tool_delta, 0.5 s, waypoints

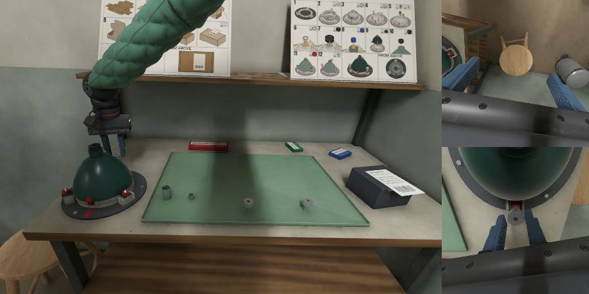R -327 319 578, 0 100 0, -97 0 -23, 30. L -659 106 322, 0 100 0, -100 0 1, 110. Base. Camera 401, 1 44 90, 100 -3 0

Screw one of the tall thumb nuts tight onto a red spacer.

R500500501500500376500 L500500500500500500500 B500500500
